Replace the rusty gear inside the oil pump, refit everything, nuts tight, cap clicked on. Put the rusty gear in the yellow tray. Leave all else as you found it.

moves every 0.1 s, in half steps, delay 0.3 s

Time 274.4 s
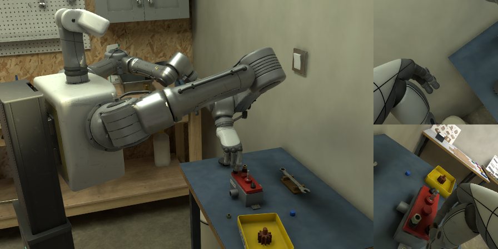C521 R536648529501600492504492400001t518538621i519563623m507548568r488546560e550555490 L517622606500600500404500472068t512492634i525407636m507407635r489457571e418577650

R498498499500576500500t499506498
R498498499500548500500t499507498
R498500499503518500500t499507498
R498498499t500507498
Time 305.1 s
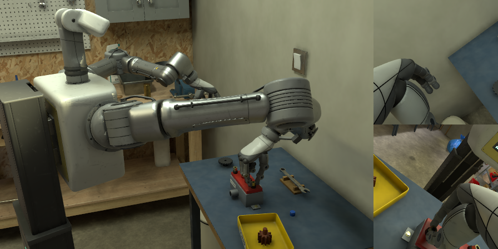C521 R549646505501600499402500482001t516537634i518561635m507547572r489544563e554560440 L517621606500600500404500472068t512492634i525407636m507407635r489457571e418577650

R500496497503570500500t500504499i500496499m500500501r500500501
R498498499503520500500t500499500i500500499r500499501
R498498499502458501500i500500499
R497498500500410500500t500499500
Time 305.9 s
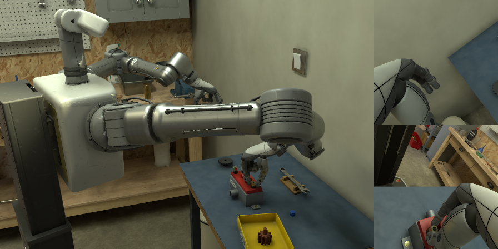C521 R549646505500600500406500534003t516537634i517565635m507548570r489544562e551560429 L517622605500600500404500472068t512492634i525407636m507407635r489457571e418577650

R497498500497382500500i500503500m500499503r500499503e514490595
R497498500496382499500t500501500i499499500m500499510r500499510
R497496500497382497500t501504500i500497500
R497496500498390499500i500496500
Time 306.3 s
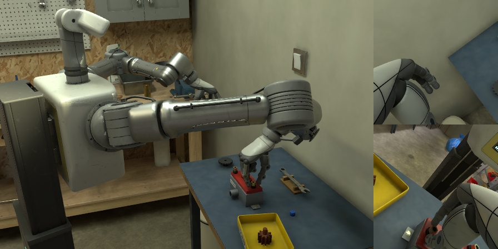C521 R549646505500600501407501463008t516533634i517567635m507548570r489544562e554560443 L517622605500600500404500472068t512492634i525407636m507407635r489457571e418577650

R498498499498430499500i500496500r500500501
R498498499498472499500t500503500i500496500
R500500497498494499500i500501500
R498498499498506499500i501496499
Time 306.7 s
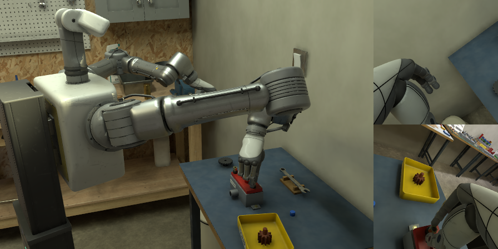C521 R549646505500600501463501407004t516536634i517565635m507546579r489543571e555557456 L517622606500600500404500472068t512492634i525407636m507407635r489457571e418577650

R498498499500546500500t501508497i502490496m500500498r500501498e501508496
R497500497500588500500t501515495i502484494m500500496r500500497
R500500497500612500500t501515495i502484494r500500497
R500498497500616500500t501515495m500500497r500500497
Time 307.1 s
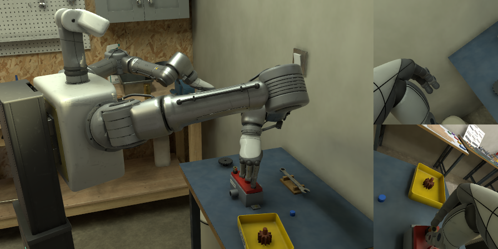C521 R549646505500600500474500404003t516537634i517564636m507547580r489543571e555556458 L517622606500600500404500472068t512492634i525407636m507407635r489457571e418577650

R500498497503618500500t501515495m500500497r500500497e492512425
R498498499503618500500t501515495m500500497r500500497
R498498499503618500500t501515495m500500497r500500497
R498498496503616500500t501515495m500500497r500501497
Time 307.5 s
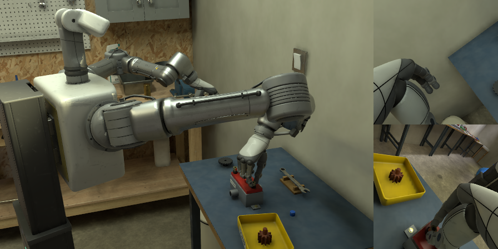C521 R549646505500600499417500444000t516538634i517562635m507547576r489544568e555560448 L517622606500600500404500472068t512492634i525407636m507407635r489457571e418577650

R498496496503616500500t501515495m500500497r500501497
R498498499502610501500t501511496i502488496
R498496499502572501500t500504499i501496499m500500501r500499501
R497496497503520500500t500499500i500501500m500500502r500499502
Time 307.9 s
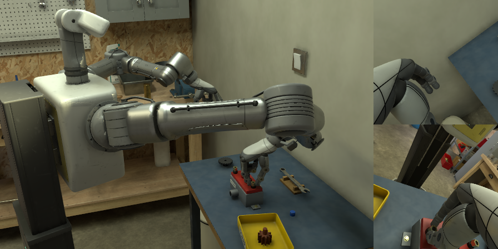C521 R549646505500600499406501534000t517538634i517562635m507547572r489544563e549560425 L517622605500600500404500472068t512492634i525407636m507407635r489457571e418577650

R497498497501458498500e517502538
R497500500501410498500t500499500
R499498502500388500500t500499500i500500499
R499498502500382500500t500497500i500502499
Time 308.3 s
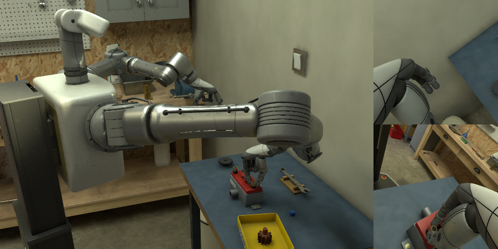C521 R549646504500600500425500566002t516537634i517564635m507547572r489544564e547559420 L517621605500600500404500472068t512492634i525407636m507407635r489457571e418577650

R497496500498382499500t499497500e529504608
R497496500498382499500
R497496500497382500500i500502500m500500502r500500502
R497498500496382499500t500501501i499502501m499500508r500500508e507484587
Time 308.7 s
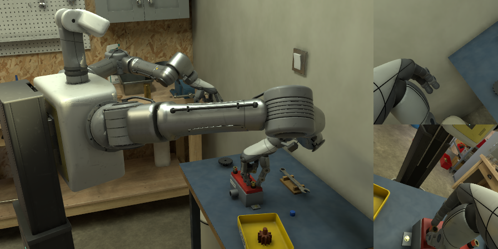C521 R549646504500600501400500504005t516536634i517566635m507547572r489544564e552561433 L517622606500600500404500472068t512492634i525407636m507407635r489457571e418577650

R496498502497382497500t501504501i500499501r500500507
R497496500498388499500
R497496500498428499500t500501500i500495500
R498498499498470499500i500495500
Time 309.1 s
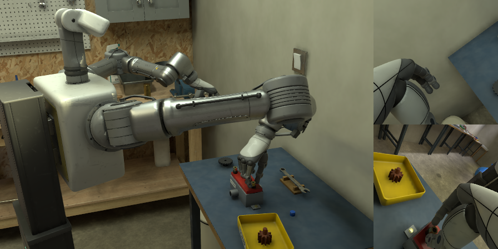C521 R549646504499600501430500429008t516534634i517568635m507547576r489543567e555559451 L517622605500600500404500472068t512492634i525407636m507407635r489457571e418577650

Ri500495500
Rt500502499i500499499
R498498499500508500500t501509498i501493498m500500499r500500499
R497498500500546500500t501515495i502487495m500500496r500500497e502508491
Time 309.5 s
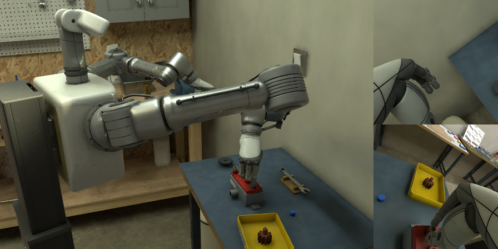C521 R549646505500600500476500403004t516536635i517564636m507547580r489544571e555556458 L517622606500600500404500472068t512492634i525407636m507407635r489457571e418577650

R498498499500590500500t502518494i503483494
R500498497500612500500t501517494m500500497r500500497
R500498497501616498500t501517495m500500497r500500497
R497498497501616498500t502517495m500500497r500500497e492514425
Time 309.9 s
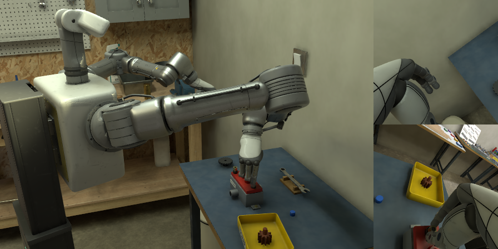C521 R549646505500600500464500407001t516538634i517562635m507547579r489544570e555557457 L517622606500600500404500472068t512492634i525407636m507407635r489457571e418577650

R497498497503616500500t501517494m500500497r500500497
R500498497502618501500t502517494m500500497r500501497
R500498497502618501500t501517494m500500497r500501497
R498498496503618500500t501517494m500500497r500501497e465488405
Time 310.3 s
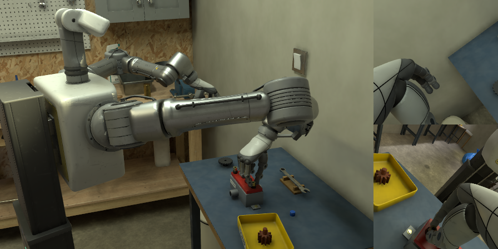C521 R549646505501600499404500472001t516538634i517562635m507548574r489544566e554561440 L517622606500600500404500472068t512492634i525407636m507407635r489457571e418577650

R497498497503608500500t501512496i502488496
R497498497503570500500t500504499i500496499m500500501r500500501
R497498497501522498500t500499500i500501500
R498498499501466498500
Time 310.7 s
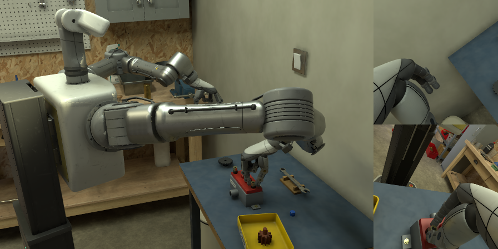C521 R549646505500600499410500544000t517539634i517562635m507548571r489545562e549560425 L517622605500600500404500472068t512492634i525407636m507407635r489457571e418577650

R497498500501424498500t500499500
R497498500500406500500t500499500i500500499
R497498500500402500500t500502500i500498499m500499508r500499508
R497498500499402502500t501505500i500498500
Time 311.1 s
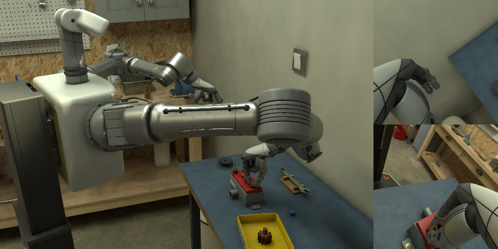C521 R549646504500600499421500562003t516537634i517565636m507548572r489545563e547559419 L517621605500600500404500472068t512492634i525407636m507407635r489457571e418577650

R497498500498408499500t500501500i500499500e521498586
R496498502498440499500t501507498i501494498m500500501r500500501
Rt501513495i502487495m500500497r500500497
Rt502518493i503485494
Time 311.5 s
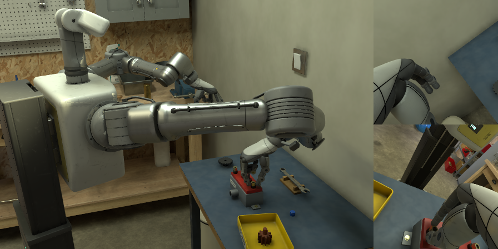C521 R549646504499600501400500491002t516537635i517565636m507547579r489544570e554561438 L517622605500600500404500472068t512492634i525407636m507407635r489457571e418577650

R498496499498504499500t502517494i502486495m500500496r500500497
R498496499498538499500t502518494m500500497r500500497
R496496499500576500500t501515495i501488496m500500497r500500497
R496496499501598498500t501509498i501493498m500500497r500500497
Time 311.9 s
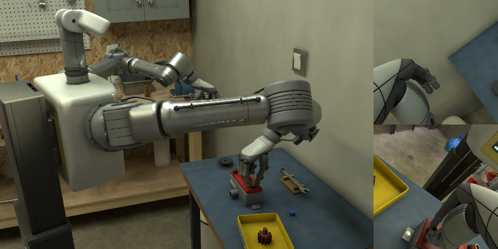C521 R549646505500600500404500474000t517538634i518562635m507547577r489544568e554561441 L517622605500600500404500472068t512492634i525407636m507407635r489457571e418577650

R497496497501602498500t501511497i501491497m500500497r500501497
R498496499503602500500t501513496i501489496m500500497r500501497e468490418
R497498500503596500500t501510497i501491497
R497496500503562500500t500503499i501497499m500500501r500499501
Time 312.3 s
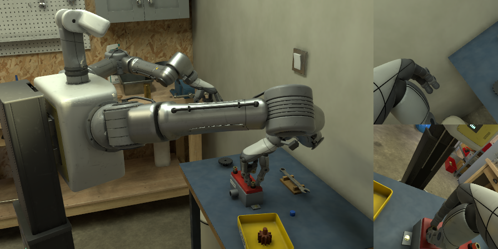C521 R549646504501600499404501526001t517538634i518563635m507547573r489544564e550561426 L517622605500600500404500472068t512492634i525407636m507407635r489457571e418577650

R497496500503516500500t500499500i501500500r500499502
R499498502500458500500t500499500i500501500
R499498502500412500500t500499500
R499498502500388500500t500499500i500501500e541512600
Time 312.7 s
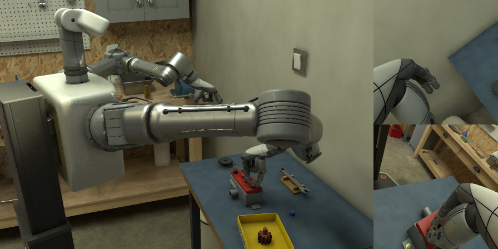C521 R549646504500600499431500572001t516538634i517564635m507547572r489544563e545559416 L517621605500600500404500472068t512492634i525407636m507407635r489457571e418577650

R497498500500382500500t500497500i500502500
R497496500498382499500t499495500i499504500m500500502r500500502
R497496500497382500500i499504500m500499504r500500505
R497498500497382500500i499502500r500500506e515490599
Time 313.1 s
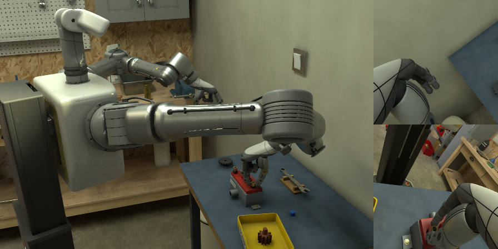C521 R549646504500600500404500529004t516537634i517566636m507547573r489544564e550561427 L517622606500600500404500472068t512492634i525407636m507407635r489457571e418577650

R497498500498382499500t501504500i500498500m500500505r500500505
R497498500497382497500t501506500i500495500
R497496500497388497500t501506500i500495500
R497496500498428499500t500501500i500494500
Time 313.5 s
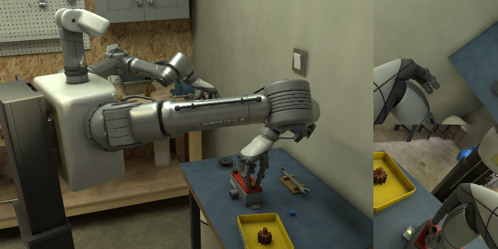C521 R549646504499600501420500440010t515532634i517570636m507546577r489544569e555559450 L517622605500600500404500472068t512492634i525407636m507407635r489457571e418577650

R498498499498470499500i501494500
Rt500502499i500498499
Rt501510497i501493497m500500499r500500499
Rt502516495i502488495m500500497r500500497
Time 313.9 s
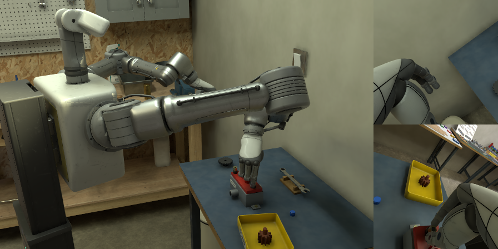C521 R549646505500600501469500405003t516536635i517564636m507547580r489544571e555557456 L517622606500600500404500472068t512492634i525407636m507407635r489457571e418577650

Rt502519494i503484494m500500496
R498498499500514500500t503528489i505475489r500500497
R498498499500540500500t505536483i507467482m500500497r500500497
R498498499500558500500t504535483m500500497r500500497
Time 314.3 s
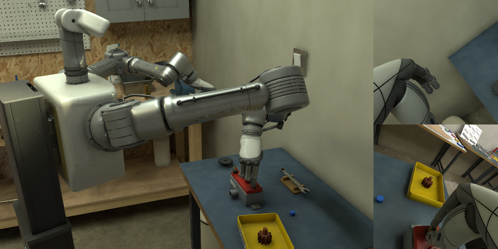C521 R549646505500600500472500404001t516538634i517562635m507547578r489544569e555557457 L517622606500600500404500472068t512492634i525407636m507407635r489457571e418577650

R498498499500564500500t504535483i507467482m500500497r500500497e501510477
R498498496500566500500t504535483m500500497r500501497
R498496496500566500500t504535483m500500497r500501497
R497498497500566500500t504535483m500500497r500501497
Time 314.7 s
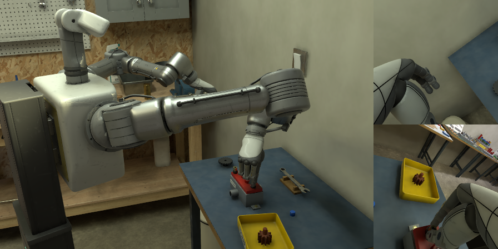C521 R549646505500600500445500416000t517539634i517562635m507547574r489544565e555559454 L517622606500600500404500472068t512492634i525407636m507407635r489457571e418577650

R500498497503566500500t504535483m500500497
R500496497503566500500t504535483m500501497r499501499
R497498497500566500500t504535483r499502499
R497498497500568500500t504535483e490500453
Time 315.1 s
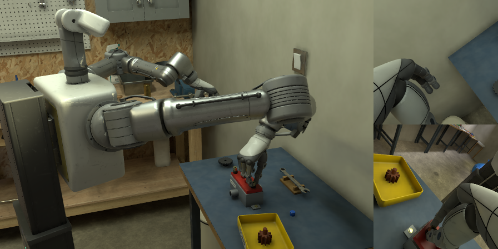C521 R549646505500600499416500445000t517539634i517562635m507547571r489545562e555560448 L517622606500600500404500472068t512492634i525407636m507407635r489457571e418577650

R498498499503568500500t504536483
R497496500503566500500t504535483i506468483
R496496505500474500500t504531484
R498496512t503528485i505473485
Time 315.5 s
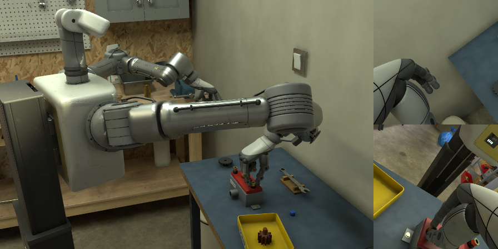C521 R549646504500600498400500496000t517541634i518560634m507548568r488547560e553561434 L517622605500600500404500472068t512492634i525407636m507407635r489457571e418577650

Rt503528485
Rt503527486
Rt503527486
Rt503527486i506471484
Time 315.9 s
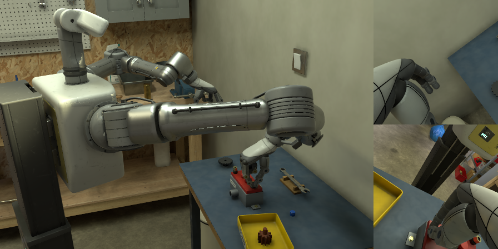C521 R549647502500600498400500491000t518547632i519556633m507548568r488547560e553562436 L517622605500600500404500472068t512492634i525407636m507407635r489457571e418577649

R497498503500500500500t503528486
Rt503528486
Rt503528485
Rt503529485
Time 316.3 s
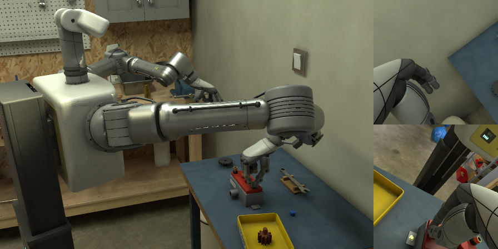C521 R549647502500600498400500491000t518547632i518556634m507548568r488547560e553562436 L517621605500600500404500472068t512492634i525407636m507407635r489457571e418577650

Rt503529485
R497498500500500500500t503529485
Rt506528485
Rt506527485i506472484
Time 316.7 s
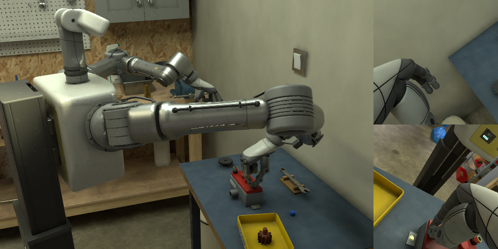C521 R549647502500600498400500492000t518547632i518556634m507548568r488547560e553562436 L517622605500600500404500472068t512492634i525407636m507407635r489457571e418577650

Ri506473484
Rt506526484
R497498500500500500500t505525484i506474484
Ri506475485
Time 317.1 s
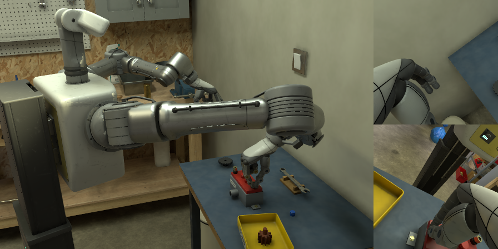C521 R549647502500600498400499492000t518547632i518556634m507548568r488547560e553562436 L517622605500600500404500472068t512492634i525407636m507407635r489457571e418577650

Rt505524485i506477486
hold
Rt505522486i506479487
R495496509501498498500t502512492i503490494m500500502r501498503
R496496515t499493499i500509502m499499505r501499505
R494496513t497481503i498522506m499499510r500498509
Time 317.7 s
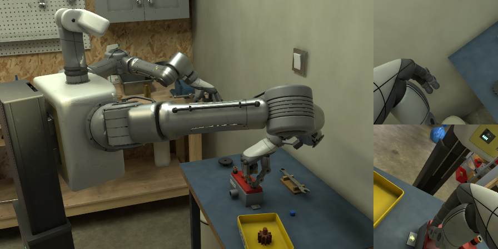C521 R549647502499600498400499492000t518545630i518555632m507548568r488547560e553562436 L517622605500600500404500472068t512492634i525407636m507407635r489457571e418577650

R495498509t496481504m499501508r500499506
Rt498487503i497515503m500500503r500499505
R497496500t500498501i499504500m500500502r500499503
R497486497
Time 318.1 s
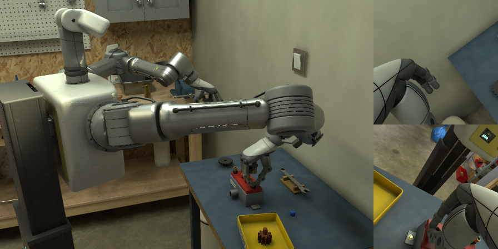C521 R549646504500600498400500491009t516533631i518569636m507547576r489545568e554562437 L517622605500600500404500472068t512492634i525407636m507407635r489457571e418577649

R498470499500498500500t501503501m500500502
R497450503500488500500t501503500m500500502
R495438509500472500500t501503500
R493452520500442500500t500502500
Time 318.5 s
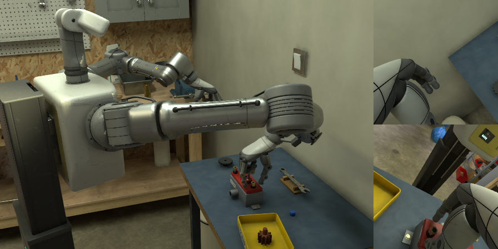C521 R549645504500600498400500491020t515526633i517577637m507548578r489543571e553561437 L517622606500600500404500472068t512492634i525407636m507407635r489457571e418577650

R494476529499418502500
R496492533499404502500t500501501e511492601
R494498535499402502500e505488599
R491498532497402500500e501488592
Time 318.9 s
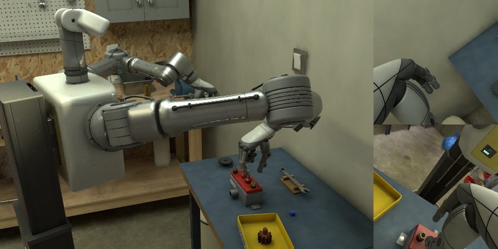C521 R548635507500600499407500463016t515530633i517577637m507547580r489543571e554557446 L517621605500600500404500472068t512492634i525407636m507407635r489457571e418577650

R493498530498402499500t500501500e497488581
R494500532500402500500e490476573
R494500532500402500500e483460570
R495498530499402502500e482460558
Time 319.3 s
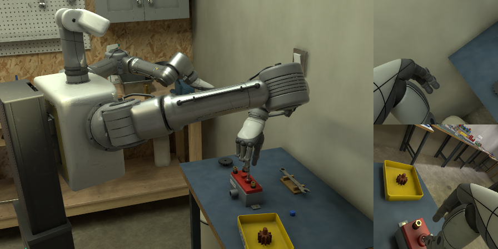C521 R548634513500600499445499416016t515531634i517577637m507547580r489543571e555555459 L517622606500600500404500472068t512492634i525407636m507407635r489457571e418577650

R495498530500402500500e484468544
R494500529500404500500
R494498529500402500500
R494498529500402500500
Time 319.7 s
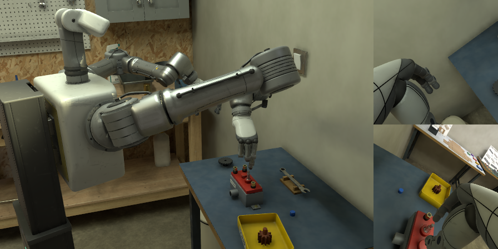C521 R547635520499600498521499402015t515531634i517577637m507547580r489543571e551546474 L517622606500600500404500472068t512492634i525407636m507407635r489457571e418576650

R494498529500406500500
R495500527502412501500
R496500523502424501500
R496506515502446501500
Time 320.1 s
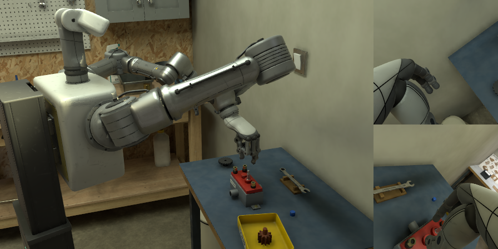C521 R546635527500600498580499439015t515531634i517577637m507547580r489543571e550541474 L517622606500600500404500472068t512492634i525407636m507407635r489457571e418577650

R496508507500468500500t500501500
R499506502
hold
R498500499
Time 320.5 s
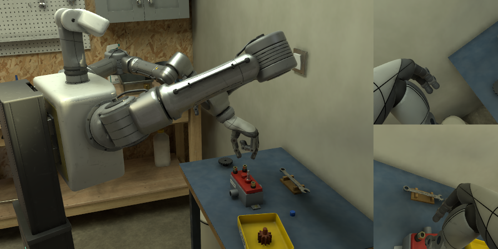C521 R546635531500600498598499481015t515531634i517577637m507547580r489543571e550539470 L517622606500600500404500472068t512492634i525407636m507407635r489457571e418577650

R497500497502500501500
hold
R500498497
R500500497
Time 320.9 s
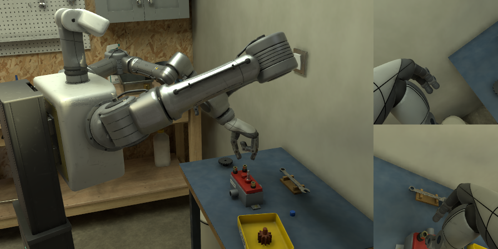C521 R545636532500600498599499486014t516532634i517577637m507547580r489543571e550540470 L517622606500600500404500472068t512492634i525407636m507407635r489457571e418577650

R500508497501496498500
R500520497503492500500
R500532497503490500500
R500536497503490500500
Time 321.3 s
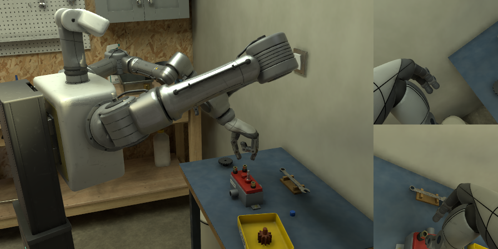C521 R546637532500600499599500488014t516532634i517577637m507547580r489543571e550540469 L517622606500600500404500472068t512492634i525407636m507407635r489457571e418577650

R500532497
R500524497i500497500
R498512499t500503500i500494500
Ri500494500
